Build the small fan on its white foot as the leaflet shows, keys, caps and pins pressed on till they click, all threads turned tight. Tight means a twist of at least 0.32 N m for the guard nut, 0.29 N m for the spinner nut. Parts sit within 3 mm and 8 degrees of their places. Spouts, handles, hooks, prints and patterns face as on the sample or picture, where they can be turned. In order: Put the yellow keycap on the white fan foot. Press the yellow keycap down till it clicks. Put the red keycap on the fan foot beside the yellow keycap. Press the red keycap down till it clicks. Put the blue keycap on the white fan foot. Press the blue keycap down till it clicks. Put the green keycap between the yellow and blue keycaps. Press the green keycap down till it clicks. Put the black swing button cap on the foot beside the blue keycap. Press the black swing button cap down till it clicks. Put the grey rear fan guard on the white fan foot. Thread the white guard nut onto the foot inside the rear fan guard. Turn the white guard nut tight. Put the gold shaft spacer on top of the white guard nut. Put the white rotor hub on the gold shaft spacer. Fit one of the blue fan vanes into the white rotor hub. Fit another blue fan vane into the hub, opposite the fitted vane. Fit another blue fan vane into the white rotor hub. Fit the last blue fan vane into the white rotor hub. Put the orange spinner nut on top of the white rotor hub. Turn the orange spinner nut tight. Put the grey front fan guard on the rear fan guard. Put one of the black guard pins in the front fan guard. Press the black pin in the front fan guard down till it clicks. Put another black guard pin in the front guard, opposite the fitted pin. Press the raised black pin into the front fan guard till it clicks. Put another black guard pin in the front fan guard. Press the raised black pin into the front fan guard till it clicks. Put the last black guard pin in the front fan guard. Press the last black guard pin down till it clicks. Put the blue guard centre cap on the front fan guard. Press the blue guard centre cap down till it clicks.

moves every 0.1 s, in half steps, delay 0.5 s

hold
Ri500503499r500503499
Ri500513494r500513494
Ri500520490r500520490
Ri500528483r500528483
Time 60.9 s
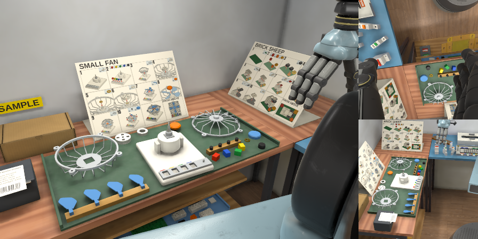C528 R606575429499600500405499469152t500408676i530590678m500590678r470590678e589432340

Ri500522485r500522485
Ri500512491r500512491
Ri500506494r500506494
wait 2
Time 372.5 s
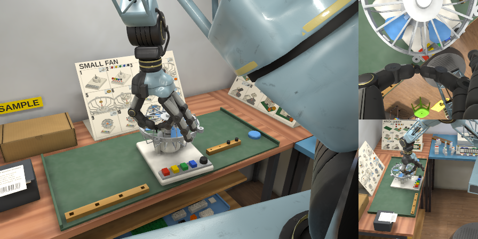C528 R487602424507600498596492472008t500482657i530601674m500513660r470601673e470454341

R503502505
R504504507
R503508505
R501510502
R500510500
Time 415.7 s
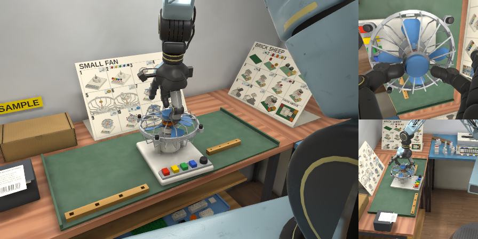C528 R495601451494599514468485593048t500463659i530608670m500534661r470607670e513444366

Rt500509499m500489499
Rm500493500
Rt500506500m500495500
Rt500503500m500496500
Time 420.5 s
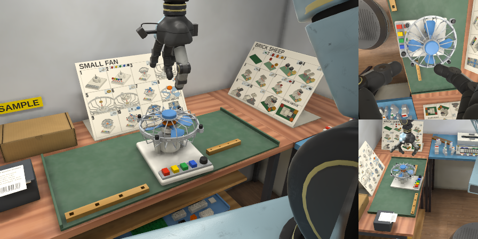C528 R499570439500600500468500595060t500457667i530625657m500540669r470625657e518431347

hold
hold
hold
hold
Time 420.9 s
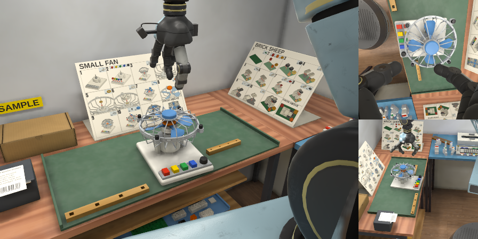C528 R499570439500600500468500595060t500457667i530625657m500540669r470625657e518431347

done
